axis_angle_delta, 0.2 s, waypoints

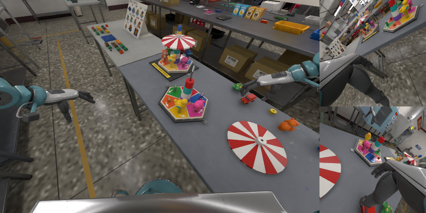R 509 -468 109, 1 1 -100, 41 91 1, 75, tips 15 2 124, 21 91 126, 4 92 126. L 452 331 109, 0 -1 -100, -87 50 0, 96, tips 15 12 123, 21 -106 124, 4 -106 125. Base. Camera 170 -3 487, 61 -2 -79, -3 -100 0

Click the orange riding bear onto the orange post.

right position: -3.6 -4.1 0.3; rotation: -0.39 0.42 0.82 1.2; gripper: 7.6; thumb: 0.0 0.0 0.0; index: 0.0 0.0 0.0; middle: 0.0 0.0 0.0
left position: 0.0 0.0 0.0
base: 0.0 0.0 0.0
